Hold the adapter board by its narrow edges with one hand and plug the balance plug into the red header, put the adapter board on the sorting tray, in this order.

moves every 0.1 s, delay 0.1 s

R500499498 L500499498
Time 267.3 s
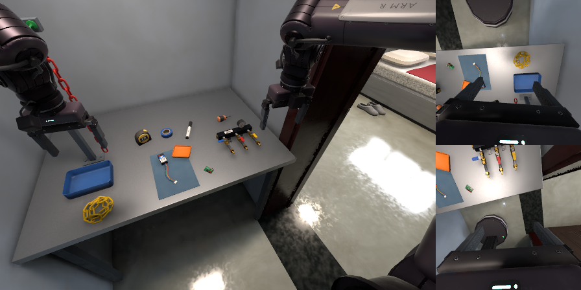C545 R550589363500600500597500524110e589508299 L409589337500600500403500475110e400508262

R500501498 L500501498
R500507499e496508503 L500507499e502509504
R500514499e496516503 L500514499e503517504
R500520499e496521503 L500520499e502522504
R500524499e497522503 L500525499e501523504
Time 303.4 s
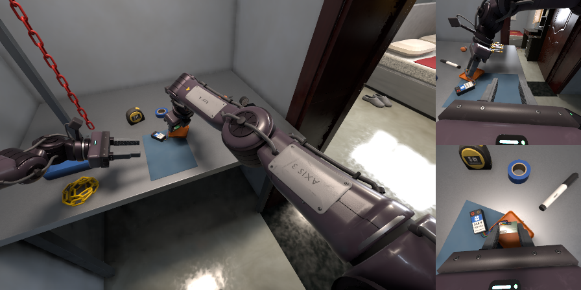C545 R456626404462587532565500576039e518557313 L439605355590530532533501406045e381548256

R502505496501493500500
R503505495501495500500e504503502
R503504495e504502502
R503502497e503501502
R503502497500500500510e502501501
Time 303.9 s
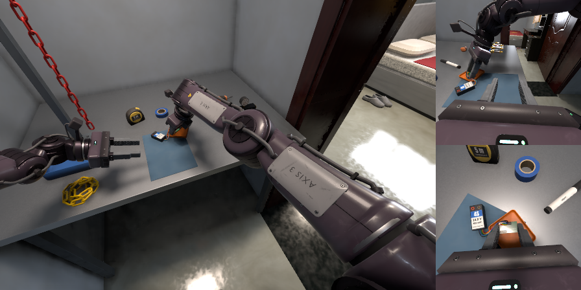C545 R456629404460587530558499581039e520557314 L439605355590530532533501406045e381548256

R503501496500500500506e500502500
hold
hold
hold
hold
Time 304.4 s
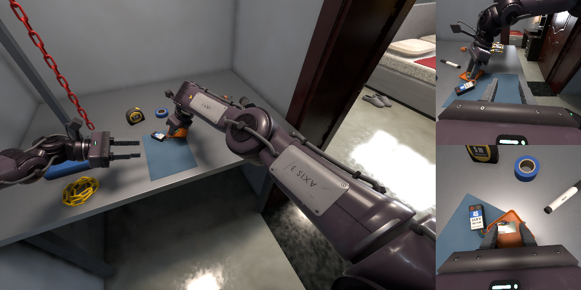C545 R456630404460587530558499581045e521557314 L439605355590530532533501406045e381548257

hold
hold
R504499495
R504497495
R506493495
R507488494500500500506
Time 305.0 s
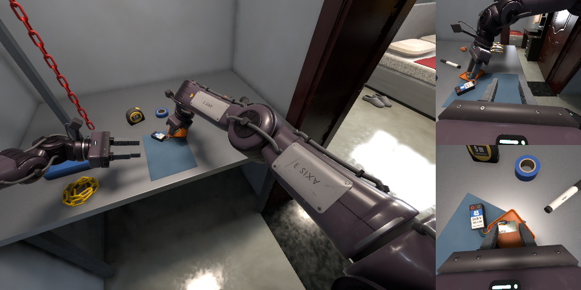C545 R457629403460587529558499581045e523554315 L439605355590530532533501406045e381548256

R509482493
R511478491500500500512
R513472489
R515468487500500500515
R515466487
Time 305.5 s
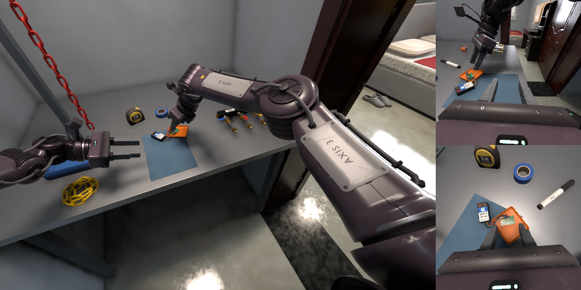C545 R462616399460587530558499581045e539541320 L439605355590530532533501406045e381548256

R514468489
R511476491499500500500
R508484494
R504492497
hold
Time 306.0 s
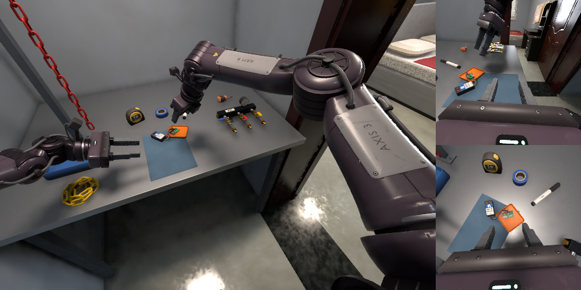C545 R466604396460587530558499581060e547534321 L439605355590530532533501406045e380548256

R501500498
hold
hold
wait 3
R502500500
hold
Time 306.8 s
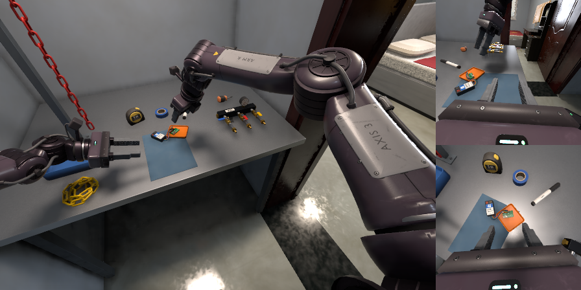C545 R466605396460587529558499581060e546534321 L439605355590530532533501406045e380548256

R502499500
hold
hold
hold
hold
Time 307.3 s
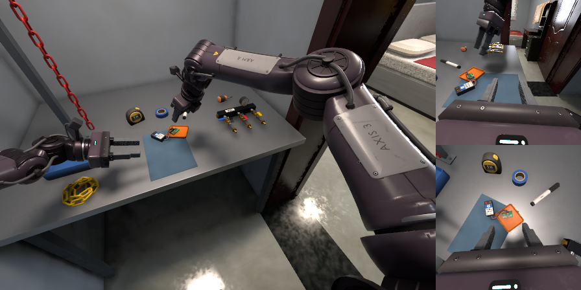C545 R466605397460587529558499581060e546534321 L439605355590530532533501406045e380548256

hold
hold
hold
hold
hold
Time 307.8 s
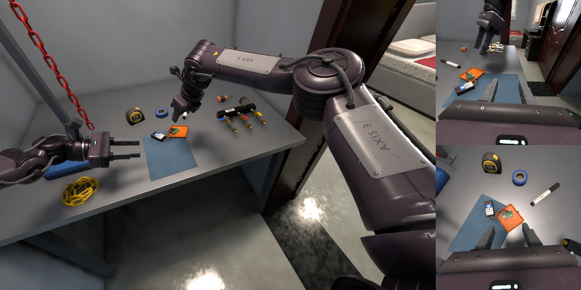C545 R466605397460587529558499581060e546534321 L439605355590530532533501406045e380548256

done
